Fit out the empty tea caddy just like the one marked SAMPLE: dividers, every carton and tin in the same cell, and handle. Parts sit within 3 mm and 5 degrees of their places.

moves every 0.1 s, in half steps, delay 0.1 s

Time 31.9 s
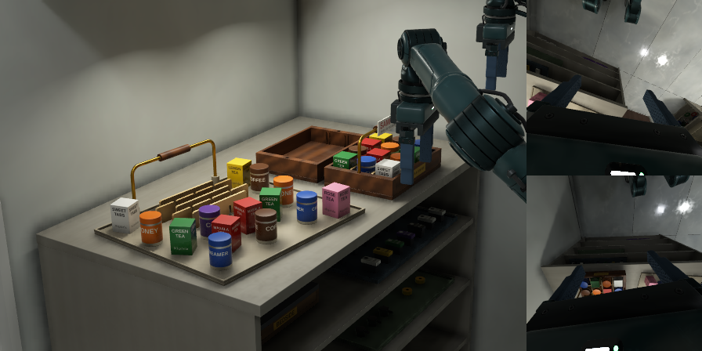C521 R621624710500600499460499408110e689599701 L565637612500600501461500408110e577597539

hold
R500496500 L500496500
R500488500e500488500 L500488500e500488500
R500476500e502476501 L500476500e500474500
R500466500e502464501 L500464500e500462500
R500456500e498458499 L500456500e500458500
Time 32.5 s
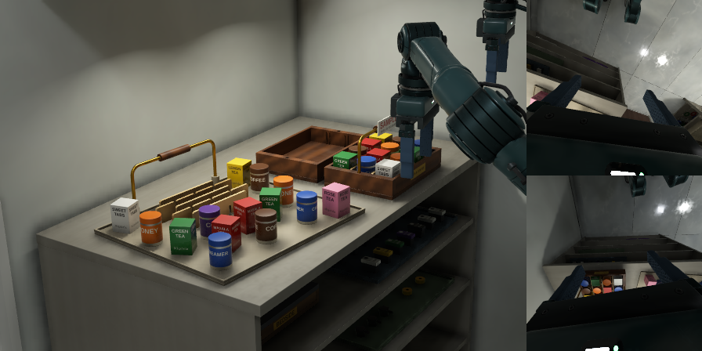C521 R621621710500600499460500408110e689596700 L565633612500600501461500408110e577594539

R500446500e497452495 L500446500e502456501
R500450500e497454497 L500450500e502456501
R500454500e498456499 L500454500e502456501
R500460500e502460501 L500462500e500458500
R500460500e502458501 L500460500e500460500
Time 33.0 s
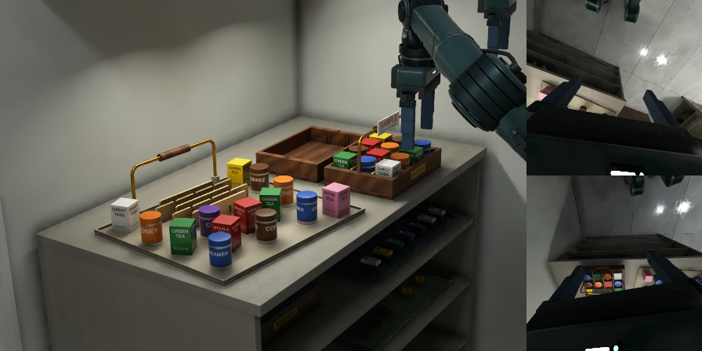C521 R621609710500600499460499408110e689584700 L565621612500600501461500408110e577583539

R500458500e500458500 L500458500e500458500
R500456500e500458500 L500456500e500458500
R500460500e500458500 L500460500e500458500
R500462500e502458501 L500460500e500460500
R500460500e500458500 L500460500e500460500
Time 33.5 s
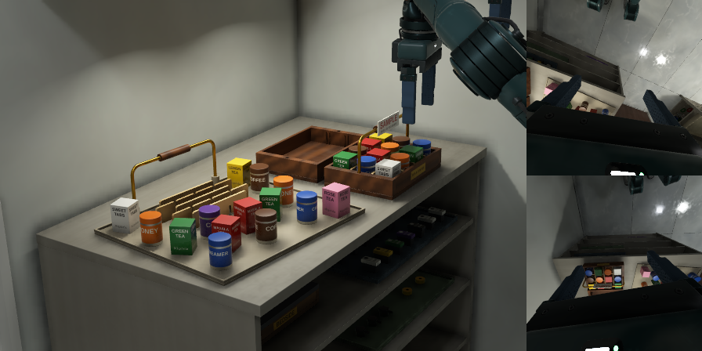C521 R621598710500600499460500408110e689573700 L565610612500600501461500408110e577571539

R500458500e500460500 L500460500e500460500
R500458500e500460500 L500458500e500460500
R500460500e500460500 L500458500e500460500
R500460500e500460500 L500460500e500460500
R500462500e502460501 L500464500e500460500
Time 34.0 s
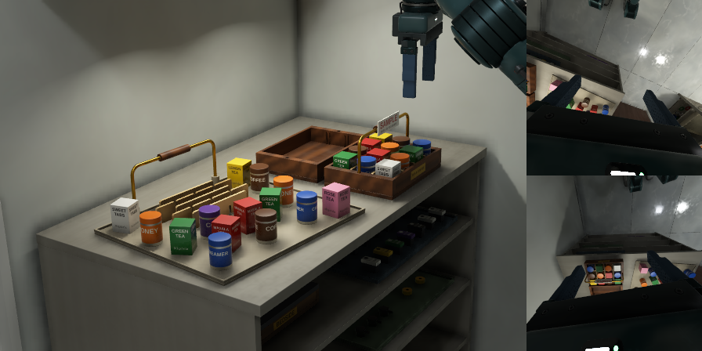C521 R621586710500600499460499408110e689562700 L565598612500600501461500408110e577561539

R500466500e503460503 L500466500e498460499
R500474500e505466504 L500474500e497462497
R500484500e502480504 L500486500e498478499
hold
hold
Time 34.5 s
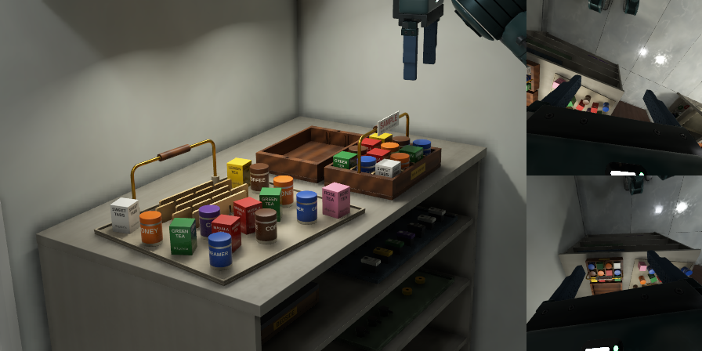C521 R621579710500600499460500408110e689554701 L565592612500600501461500408110e577551539

hold
hold
hold
R500500500 B502499502
B510495509
B520491520
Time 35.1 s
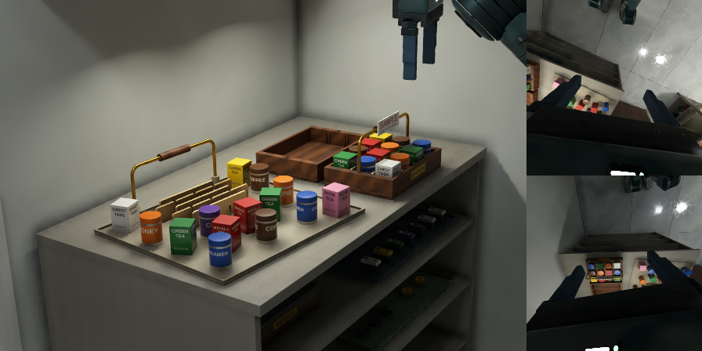C521 R621579710500600499461500408110e689554701 L565592612500600501461500408110e577552539

B531486531
B541482540
B549479548
B555476554
B559475558
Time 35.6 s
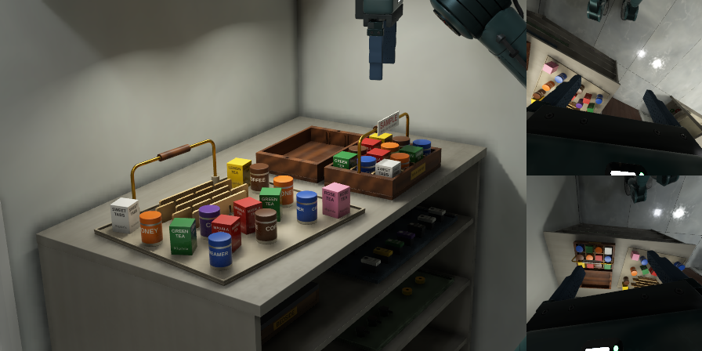C521 R589579718500600499474500404110e662554716 L547592613499600501474500403110e570552542

B562474560
B562474561
B560475559
B556477555
L501498498 B551479550
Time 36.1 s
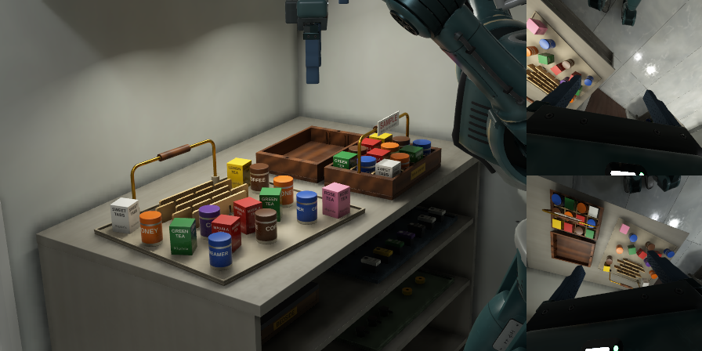C521 R536579722501600499495499400110e608554736 L518592610500600500496500400110e557552546

B543481543
B534485534
B524489524
B513494514
hold
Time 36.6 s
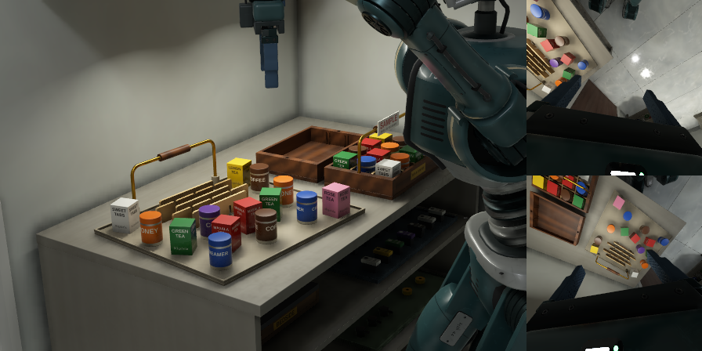C521 R505579719501600500508499400110e571554742 L501592605500600500509500400110e547552547

hold
hold
hold
hold
hold
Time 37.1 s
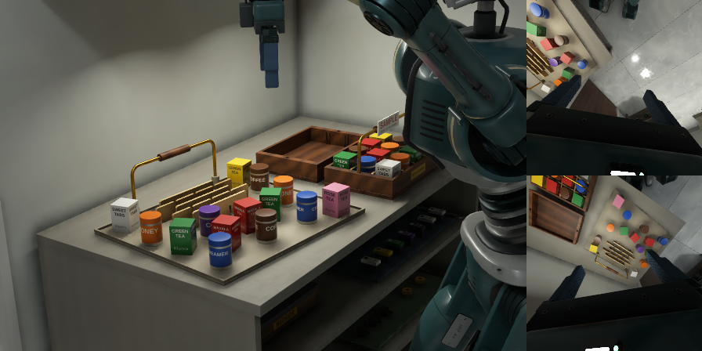C521 R505579718501600500509500400110e569554742 L502592605499600500509500400110e547551547

hold
hold
R500502503500502500500
R501506511497506500500
R507514524496512502500
R509522536493518502500e522520523
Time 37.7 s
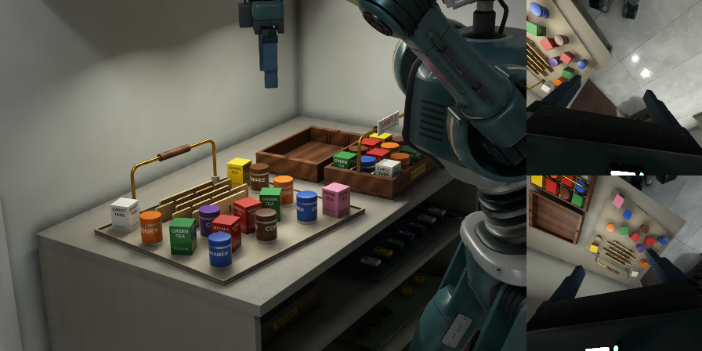C521 R505580719501600499507499400110e569554743 L502592605499600500509500400110e547551547

R512532546490524500500e528528528
R513544550487530500500e530540535
R515558551484532500500e533552542
R515570548481534498500e531562544
R514584540478534495500e526574544
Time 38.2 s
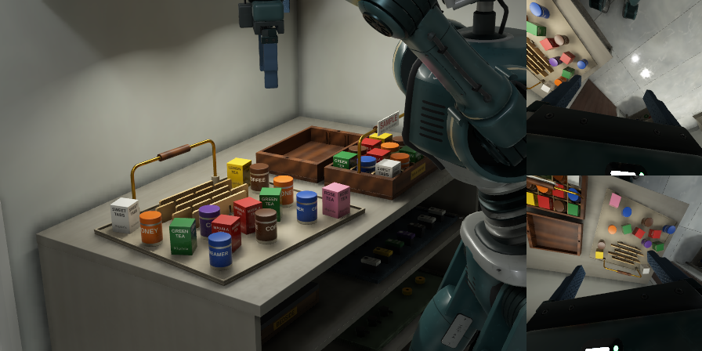C521 R508590731499599489484489402110e576564752 L502592605499600500509501400110e547552547

R508596525475534492500e520584542
R502604507475532490500e509592539
R496610489476530488500
R489612473479528485500e485602524
R479612459484528482500e467602515
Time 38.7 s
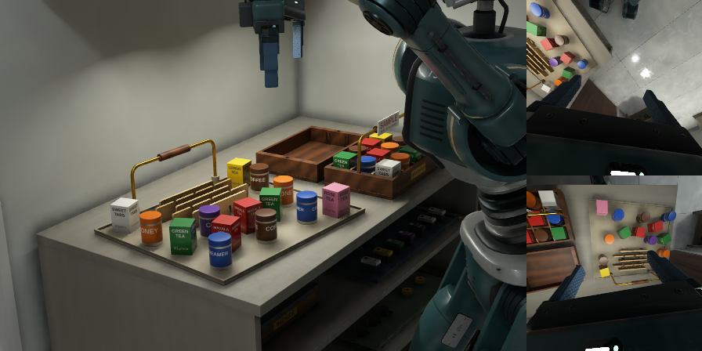C521 R509616735500595468454471416110e580587763 L502591605499600500509500400110e547551547

R471608453491530480500e453598503
R464600450501532477500e440594495 Le500500500
R455588450511534478500e432584485
R445574447518534481500e419568475
R444564449524536483500e417554468
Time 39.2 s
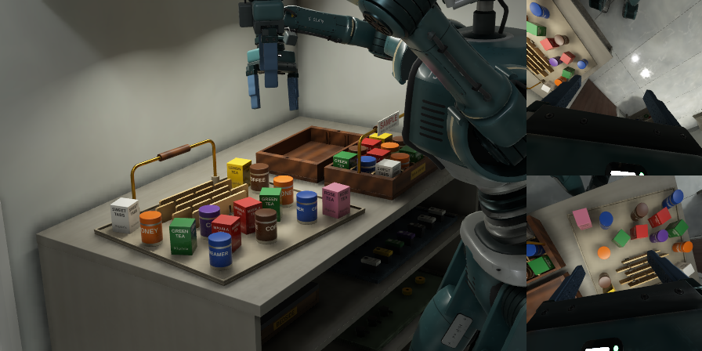C521 R501642723507593463428478434110e567612763 L502591605499600500509500400110e547551547

R446546453529534490500e423536465
R446532456531532497500e425524462
R449520458530528501500e431512461
R455510460526524503500e441506465
R461504465523520506500e450496469
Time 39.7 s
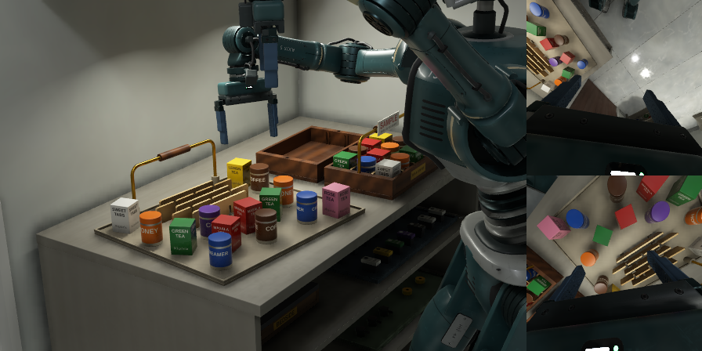C521 R488654711507598483412498453110e547621753 L502591605499600500509500400110e547551547

R469500472518516507500
R478496479512510507500
R488498490507506504500
R495500496503502503500
hold
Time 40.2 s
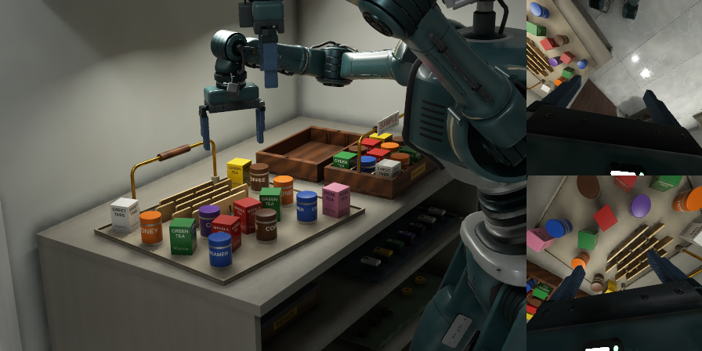C521 R480654703500600500406500467110e537621747 L502591605499600500509500400110e547552547

hold
R483506504500514500460e494490498 L511500478
R465512508500528500460e488486493 L522500454
R456516510500536503460 L533500429
R453516510500538503460 L540500416
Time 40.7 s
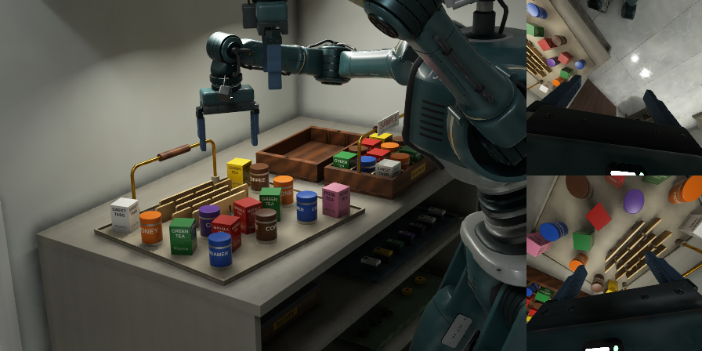C521 R476655704500600500403500477099e536620746 L504591601499600500509500400110e549552542

R453518510500538503460 L543500413e551518425
R451518512502538504460 L541498412e553520429
R453518513502540504460 L542498411e553528432
R453518510500540503460 L542500411e553534435
R453520510500538503464 L542500411e555536439
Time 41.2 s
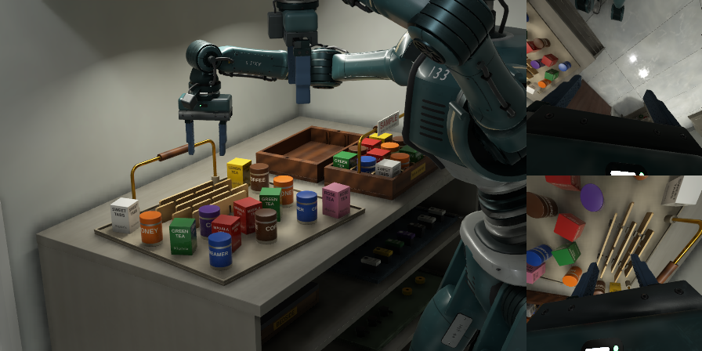C521 R463660707498600501401497512054e530621740 L515591578499600501509501400110e562557523

R454520512502538504500 L541500415
R457526511502538504500 L534500430
R463534511502540504500 L525500448
R470542509500540503500 L512500473
R476546507500536503500
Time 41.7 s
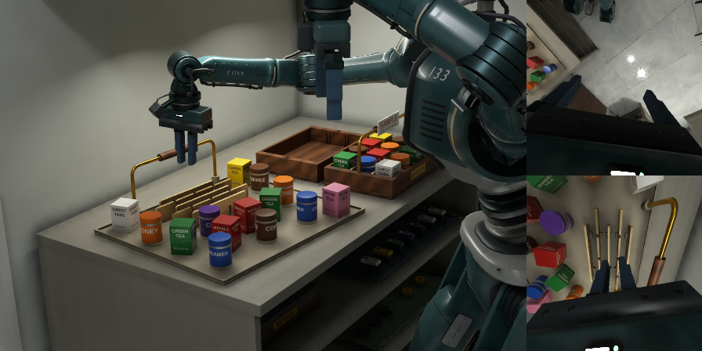C521 R452667709496600503411495546018e524622733 L525592558499600501509501400110e574567510

R486544504500528503500
R493540502500518503500
R497524500500508503500
hold
hold
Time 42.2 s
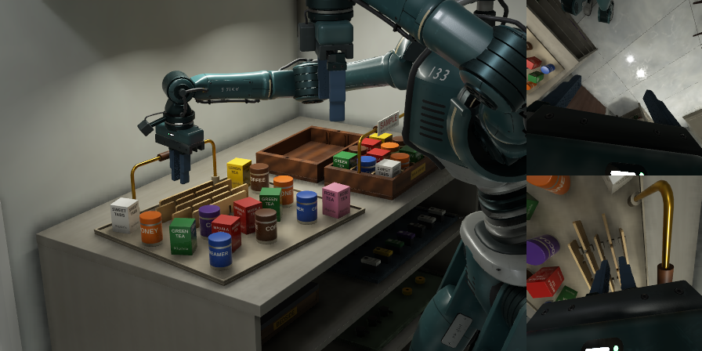C521 R448677710495600504424494565018e523626730 L525592557499600500509500400110e575567509

hold
R503512500
R508524499
R507530501503500500500
R503532500
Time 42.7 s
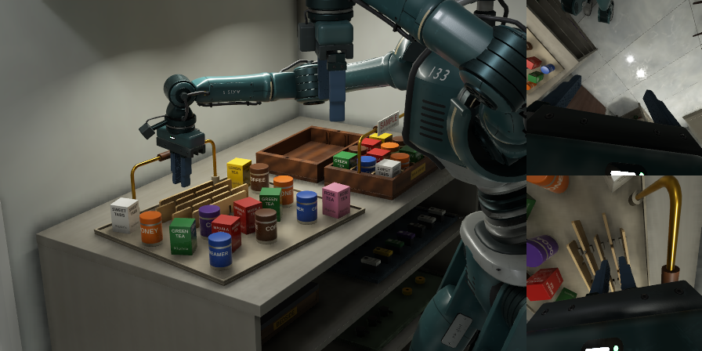C521 R449679710495600504424493565018e524627730 L525592557499600500509500400110e575567509

R500540500
R499546502
R497542503
R499534502
R499518502
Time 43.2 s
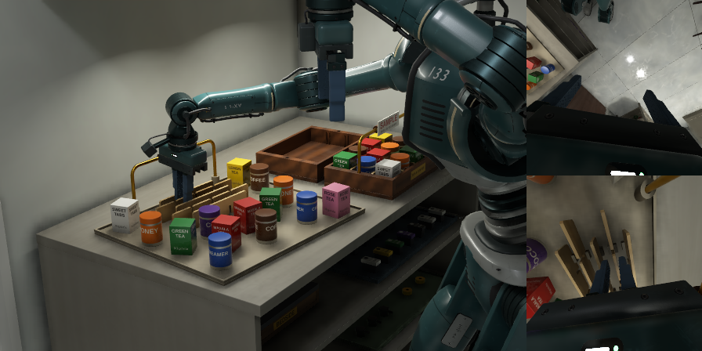C521 R449690711495600505424493565018e524631729 L525592557499600500509500400110e575567509

hold
hold
hold
R500500500500500500483
hold
hold
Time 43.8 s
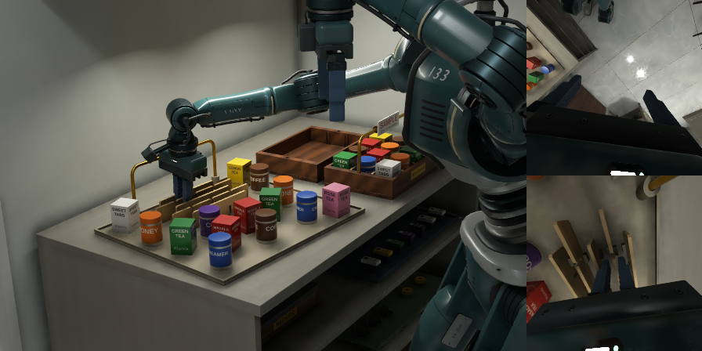C521 R449692711495600505424493565011e524632728 L525592557499600500509500400110e575567509

hold
hold
hold
R501494498
R501482498
R503466497
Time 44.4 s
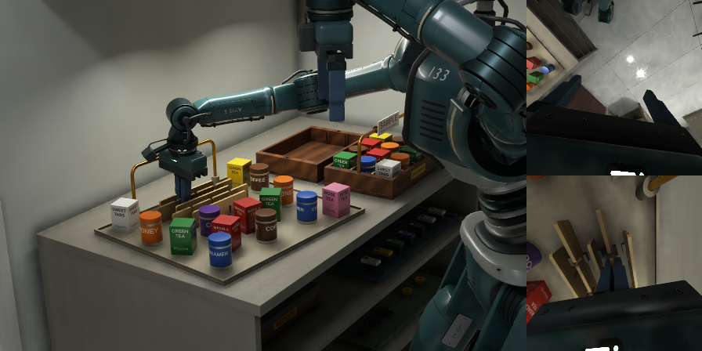C521 R449691711495600505424492565004e524632728 L525592557499600500509500400110e575567509

R503454497
R504444498
R504434498
R514432511498498499500
R533440535500498497500
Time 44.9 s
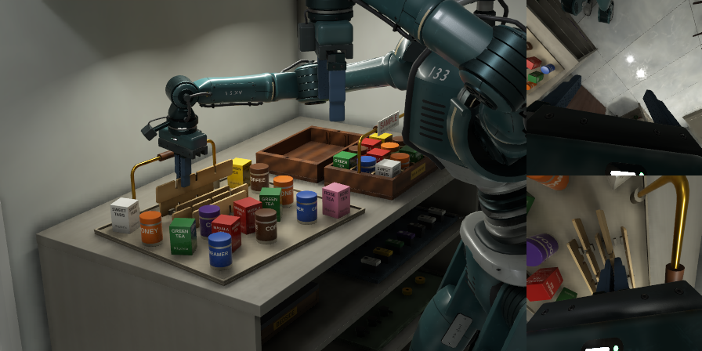C521 R450677710495600505424493564004e524627731 L525592557499600500509500400110e575567509

R550456562500498497500
R562474579500496497500 L502498501
R570490588501496496500
R570496591501496496500
R570500591499496494500
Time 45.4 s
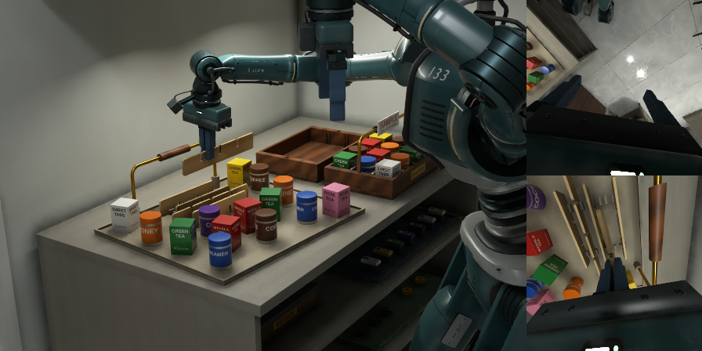C521 R465669729497600505422494562004e536622746 L525592557499600500509500400110e575567509

R570500591
R568500590500496497500
R568498590500496497500
R570500591501496496500
R570500591501496496500
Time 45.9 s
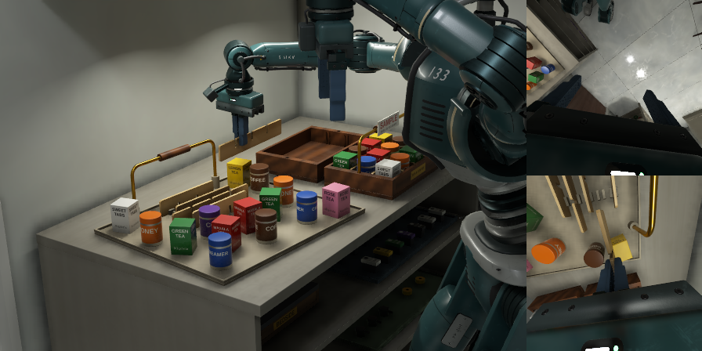C521 R483669753499600505420497559004e556617759 L525592557499600500509500400110e575567509

R570500588501496496500
R570498591
R570498591500498497500
R568500590501496496500
R567504589
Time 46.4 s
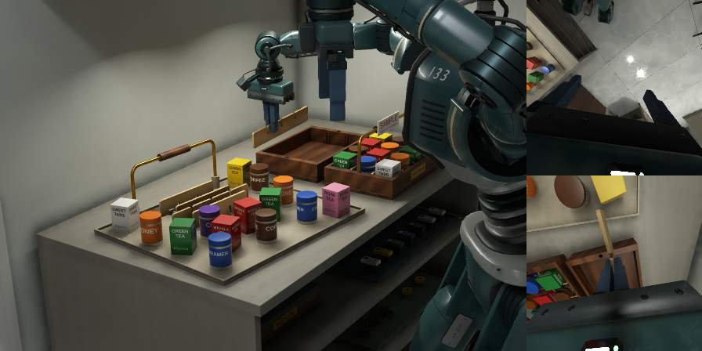C521 R501669777502600505418499557004e573607764 L525592557499600500509500400110e575567509

R568510587501496498500
R555520571501496498500
R534532544
R515530520
R505516507501500498500
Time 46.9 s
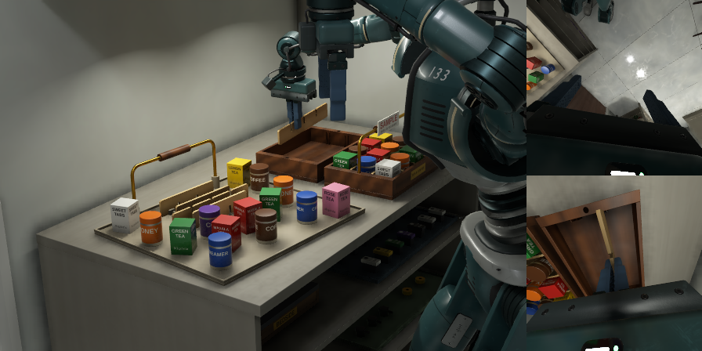C521 R514674795504600506416500555004e580601765 L525591557499600500509500400110e575567509

hold
hold
hold
R498502499
R498506499
R500510500
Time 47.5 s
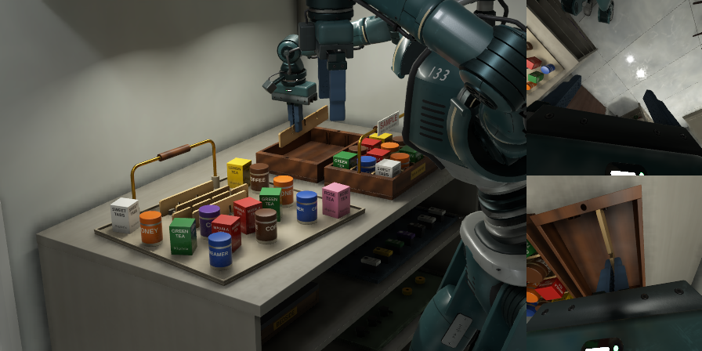C521 R514675795504600506416500555004e580601765 L525592557499600500509500400110e575567509

R500512500497500500500
R500512500
R500512500
R500512500
R500512500
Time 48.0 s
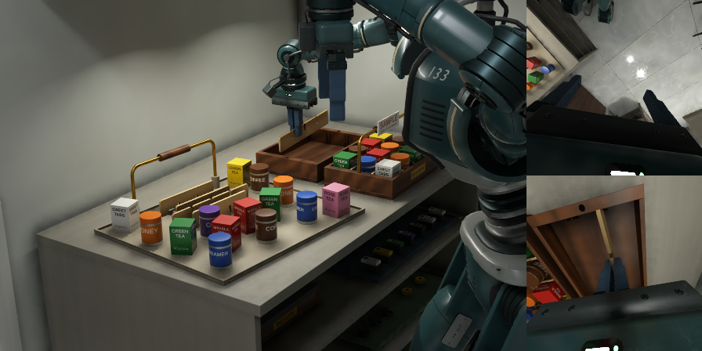C521 R514679795504600505416501555004e579602765 L525592557499600500509500400110e575567509

R500510500
R500510497
R498512496500502500500
R498512496499502502500
R498510499495500503500
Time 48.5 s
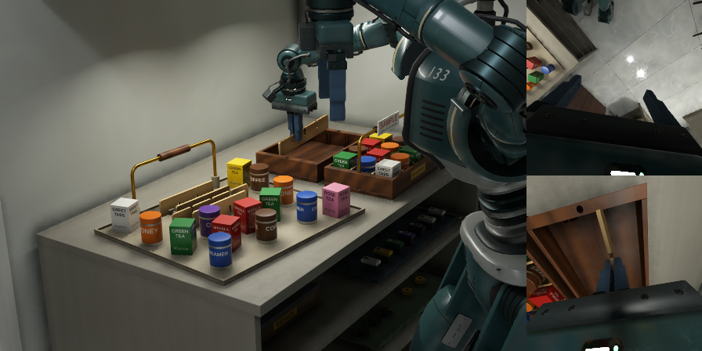C521 R514682795504600505417501555004e578603765 L525592557499600500509500400110e575567509

R500510500493498505500
R500512500495500503500
R500512500496500502500
R499512502496500502500
R500512500
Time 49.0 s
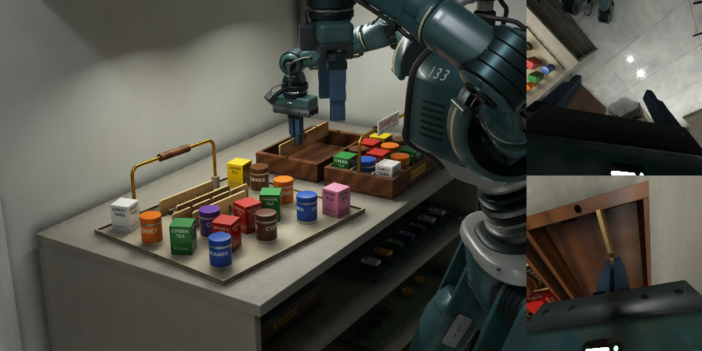C521 R514685795502600500416501555004e578604765 L525592557499600500509500400110e575567509

R500510500
R500510500
R500512500
R500512500
R500512500
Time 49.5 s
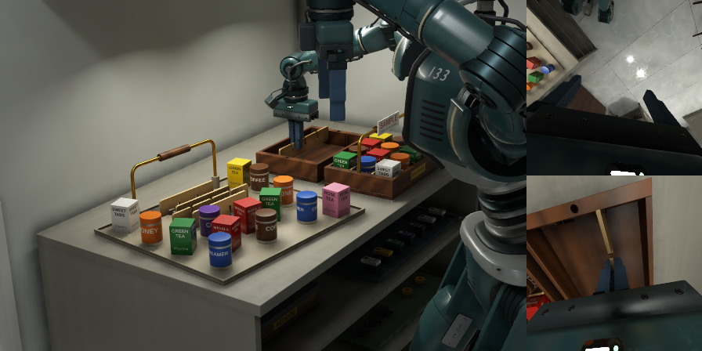C521 R514688795501600499417501555004e577605765 L525592557499600500509500400110e575567509

R500512500
R500512500
R500512500
R500510500
R500508500
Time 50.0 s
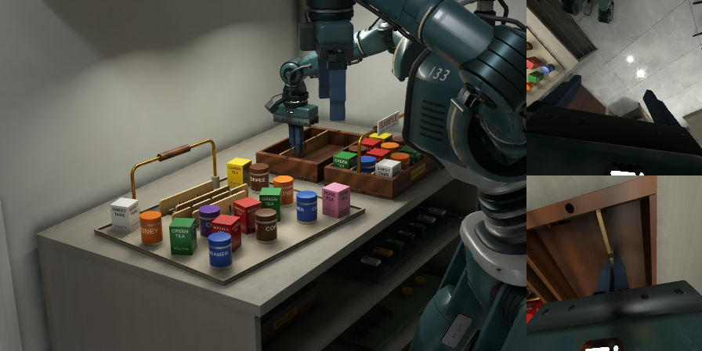C521 R514691795501600499417501555004e576606765 L525592557499600500509500400110e575567509

hold
hold
R499502502
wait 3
R500500500
hold
hold
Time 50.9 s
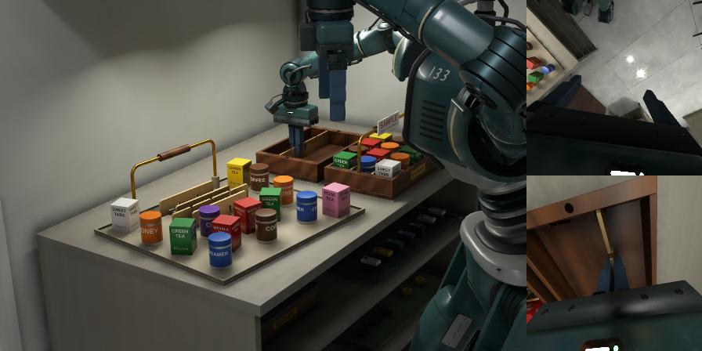C521 R514691795501600500417501555004e576606765 L525592557499600500509500400110e575567509

hold
hold
R500500500500500500513
hold
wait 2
R500496500
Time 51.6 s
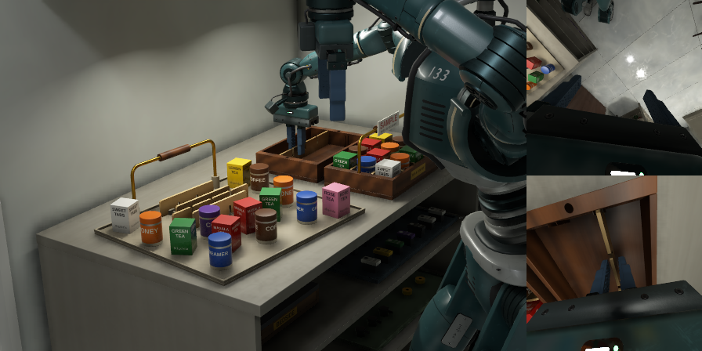C521 R514691795501600500417501555017e576606765 L525592557499600500509500400110e575567509

R500486500
R500470500
R500452500
R493442486499500502500
R480438465499502502500
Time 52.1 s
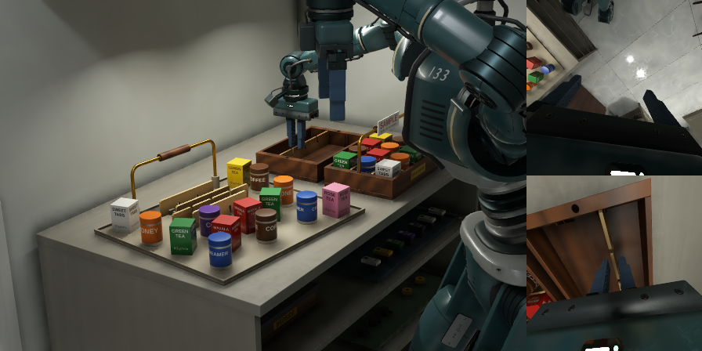C521 R514685795501600500417501555017e578604765 L525592557499600500509500400110e575567509

R464446440
R450466420500504500500
R442486406
R439496401500504500500
R439500401500504500500
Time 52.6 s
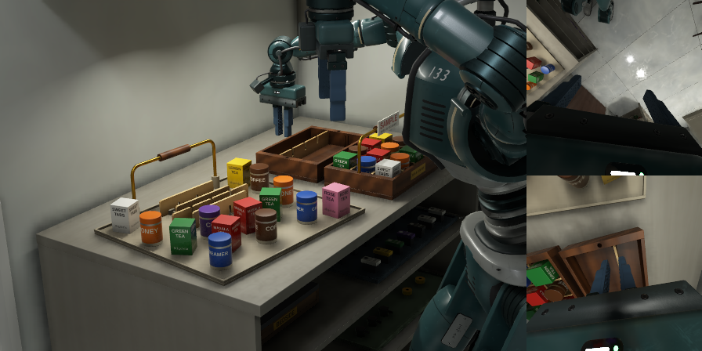C521 R505674778500600499418501557017e577604765 L525592557499600500509500400110e575567509

R439502401500504500500
R439502401
R438500402500504500500
R439500401
R441500402499504502500e429536470
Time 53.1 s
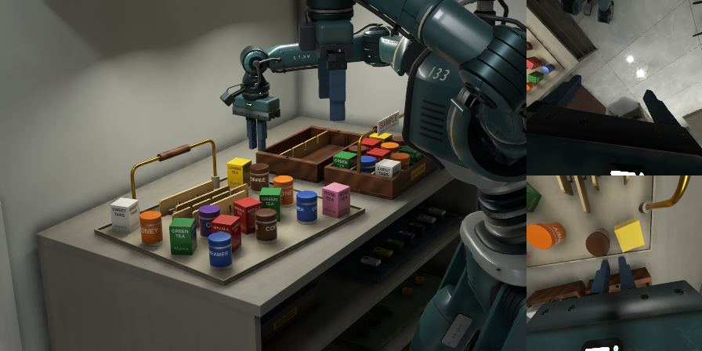C521 R489674752501600500420500560017e563615762 L525591557499600500509500400110e575567509

R441500402e428530464
R439500404500504500500e426528457
R439502401
R441502402500504500500
R441502402
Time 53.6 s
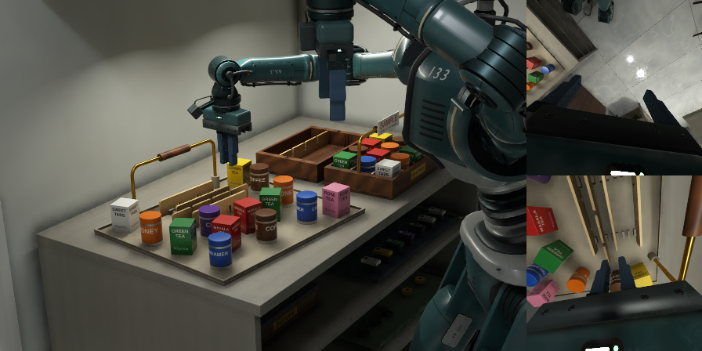C521 R473673726500600500422500562017e544623751 L525592557499600500509500400110e575567509

R441502405499504502500
R451508418
R466520444
R481520469
R493512489
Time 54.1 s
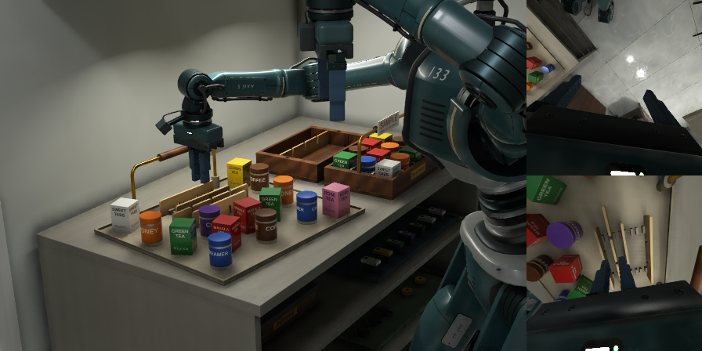C521 R460675703500600500423500564017e528627735 L525592557499600500509500400110e575567509

R498502499500500500500
R500500500
hold
R500508500
R500518500
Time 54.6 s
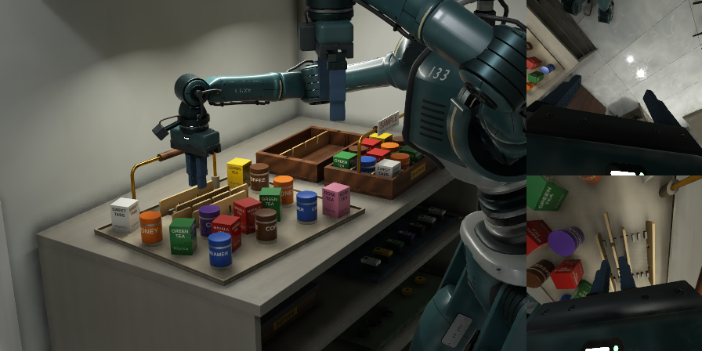C521 R459677702500600500423500564017e527628734 L525592557499600500509500400110e575567509

R500528500502500501500
R500534500
R500540500
R500546503
R502548501
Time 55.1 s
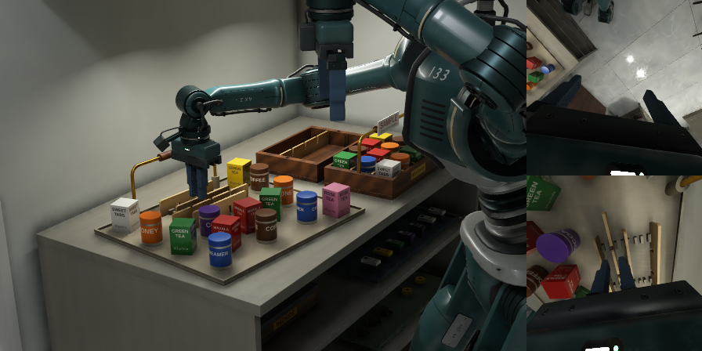C521 R459684702500600500423500564017e527631733 L525592557499600500509500400110e575567509

R500538500
R500524500
R500510500
hold
hold
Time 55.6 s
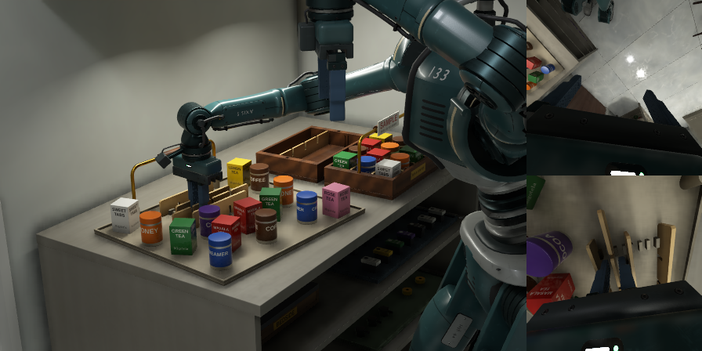C521 R459693702500600500423500564017e528634732 L525592557499600500509500400110e575567509

R500500500500500500483
hold
hold
hold
R500498500
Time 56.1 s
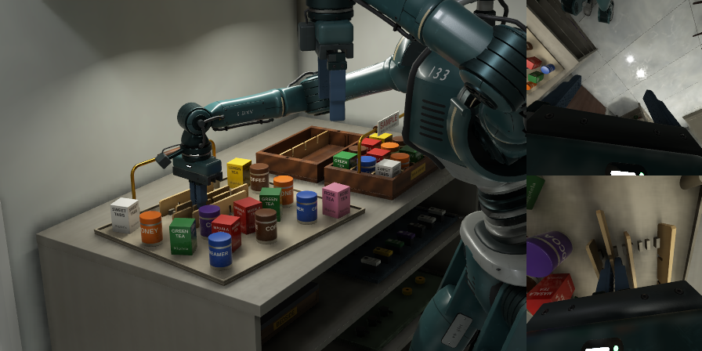C521 R459693702500600500423500564004e528634732 L525592557499600500509500400110e575567509

R500488500
R500474500
R498460499
R500450500
R500438500
